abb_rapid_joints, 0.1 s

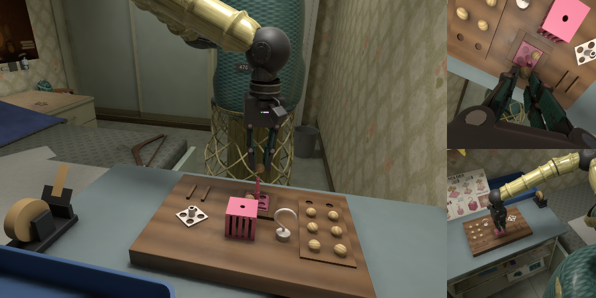R joints 110 10 65 100 -72 -66 66, 659 157 140, 0 1 -100, 28 -96 -1, 21. Torso joints 621. Camera 1222 243 417, -87 -27 -41, -30 95 2
MoveAbsJ [110.3,10.0,64.6,100.0,-72.4,-65.8,65.8], vmax, fine, tool0;
g_MoveTo 20.6;
Set_torso [620.9];

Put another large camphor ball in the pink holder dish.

MoveAbsJ [108.9,11.2,63.5,100.9,-74.7,-65.1,62.4], vmax, fine, tool0;
g_MoveTo 16.4;
